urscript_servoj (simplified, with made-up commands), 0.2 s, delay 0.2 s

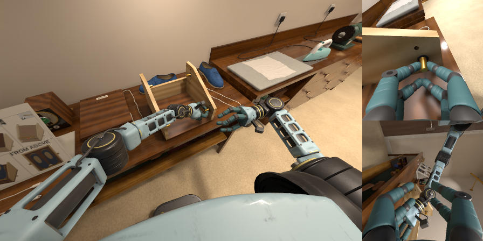R joints -16 47 19 102 131 -94 -84, 353 -264 189, 2 99 -14, 1 14 99, 32, tips 18 -24 131, 19 24 131, -19 24 131, -19 -23 131. L joints 66 -16 -95 40 -79 20 -148, 529 -275 66, 27 -79 -55, -94 -8 -34, 6, tips 18 13 131, 19 -9 128, -19 -5 128, -19 4 128. Torso joints 752. Base. Camera 122 -16 591, 58 -18 -80, -29 -96 0
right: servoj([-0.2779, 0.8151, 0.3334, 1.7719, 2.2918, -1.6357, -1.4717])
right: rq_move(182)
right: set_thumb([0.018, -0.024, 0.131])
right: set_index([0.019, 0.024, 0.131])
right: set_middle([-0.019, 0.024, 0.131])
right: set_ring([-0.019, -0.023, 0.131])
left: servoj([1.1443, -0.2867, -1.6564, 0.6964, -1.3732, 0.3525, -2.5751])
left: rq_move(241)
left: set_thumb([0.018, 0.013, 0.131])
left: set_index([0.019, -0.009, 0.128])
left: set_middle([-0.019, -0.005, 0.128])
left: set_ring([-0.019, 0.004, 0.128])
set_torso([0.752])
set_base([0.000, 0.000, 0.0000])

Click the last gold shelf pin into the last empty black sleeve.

right: servoj([-0.2856, 0.8135, 0.3401, 1.7794, 2.2920, -1.6349, -1.4712])
right: rq_move(181)
right: set_index([0.019, 0.025, 0.131])
right: set_middle([-0.019, 0.023, 0.131])
left: servoj([1.1946, -0.2154, -1.7411, 0.8293, -1.4426, 0.3031, -2.3988])
left: rq_move(255)
left: set_thumb([0.019, -0.022, 0.108])
left: set_index([0.019, 0.033, 0.093])
left: set_middle([-0.019, 0.032, 0.095])
left: set_ring([-0.019, -0.032, 0.094])
set_base([0.000, -0.001, -0.0025])
